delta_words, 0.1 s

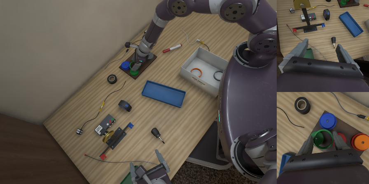R -133 780 560, -49 87 1, 1 0 100, 65. L -58 621 9, -31 73 61, 90 3 43, 94. Base. Camera 842, -12 90 42, 99 14 0

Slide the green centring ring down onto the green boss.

R left 6 down 6 near 23 cw 2 close 10 L near 1 tipaway 0 B500500500
